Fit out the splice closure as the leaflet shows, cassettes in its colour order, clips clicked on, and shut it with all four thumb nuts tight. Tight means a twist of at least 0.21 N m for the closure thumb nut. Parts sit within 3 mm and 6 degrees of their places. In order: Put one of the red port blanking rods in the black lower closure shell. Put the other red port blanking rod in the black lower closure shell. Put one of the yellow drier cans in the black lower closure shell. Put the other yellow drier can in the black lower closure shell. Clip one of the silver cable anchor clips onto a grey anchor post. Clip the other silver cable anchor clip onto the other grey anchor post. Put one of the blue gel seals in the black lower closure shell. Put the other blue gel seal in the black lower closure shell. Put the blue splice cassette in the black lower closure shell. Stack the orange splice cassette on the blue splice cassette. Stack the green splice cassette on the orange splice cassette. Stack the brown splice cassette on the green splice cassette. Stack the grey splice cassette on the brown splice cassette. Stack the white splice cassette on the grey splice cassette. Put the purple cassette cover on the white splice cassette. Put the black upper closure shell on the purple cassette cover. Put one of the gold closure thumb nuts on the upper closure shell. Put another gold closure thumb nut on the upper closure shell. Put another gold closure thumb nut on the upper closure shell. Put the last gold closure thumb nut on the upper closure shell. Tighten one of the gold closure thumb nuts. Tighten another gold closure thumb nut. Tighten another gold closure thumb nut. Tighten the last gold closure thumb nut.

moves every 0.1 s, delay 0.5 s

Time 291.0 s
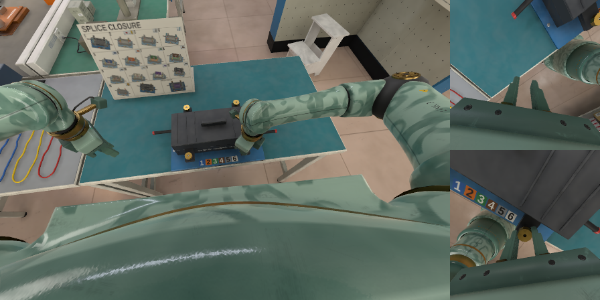C566 R519637307499600500562500579026e589563306 L409612297500600500571500430024e362548242

hold
R501499499500500500511 L506500508500495500514
R501498499 L513501516500488500500
R501490499 L519501524500481500500
R500480500 L523501529500475500500
R500471500500498500500 L528501535500466500500
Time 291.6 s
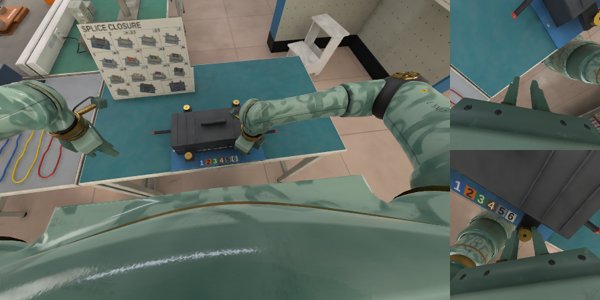C566 R519637307500600500562500579026e589563306 L409612297500600500571500430024e362548242

R500470500500493499500 L531502539500459500500
R500478500500476499500 L532502541500455500500
R500489499500457499500 L532502541500452500500
R500496499500447499500 L531502540501451500500
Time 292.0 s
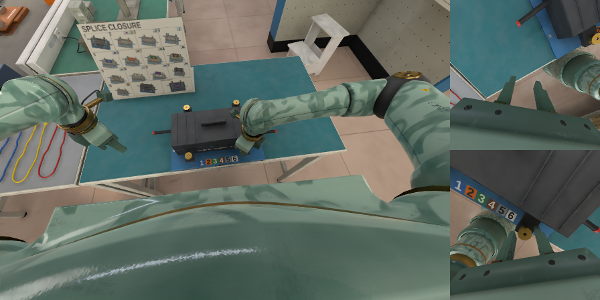C566 R520635307500600500562500579037e590562306 L413612303500600500581500442038e364553250

R500497500500445499500 L531501540501450500500
R500499500500445500500 L531501540501450500500
R500502500500446500500 L531501540501451499500
R500504500500446499500e500510497 L531502540501453499500
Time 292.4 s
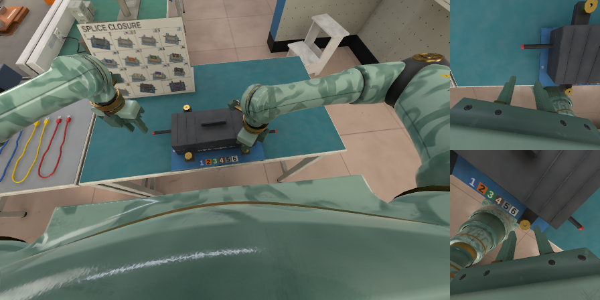C566 R519624307500600500548500588037e590555309 L426614319500600500600500495038e375558269

R500503500500445499500 L530504539501456500500
R500503499500444500500 L527509535501462500500
R500503499501445500500 L522515528501469499500
R500503499501445500500 L515522519501475499500
